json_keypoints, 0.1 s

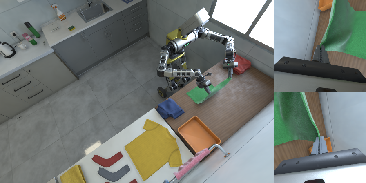R 617 -196 277, 73 16 -66, 67 3 74, 3. L 608 68 276, 69 -40 -61, -67 -2 -74, 3. Base. Camera 855 -903 1345, -49 16 -86, 52 84 -14
{"right": {"points": [529.4, -215.5, 356.4, 609.4, -196.3, 268.3, 624.6, -195.7, 285.1]}, "left": {"points": [525.8, 116.4, 349.0, 600.8, 68.3, 267.8, 616.0, 68.7, 284.8]}, "base": [0.0, 0.0, 0.000]}

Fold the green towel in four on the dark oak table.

{"right": {"points": [549.7, -214.9, 337.2, 629.4, -195.7, 248.7, 645.5, -195.1, 266.6]}, "left": {"points": [546.1, 117.0, 329.9, 621.4, 68.9, 249.1, 636.1, 69.4, 265.5]}}
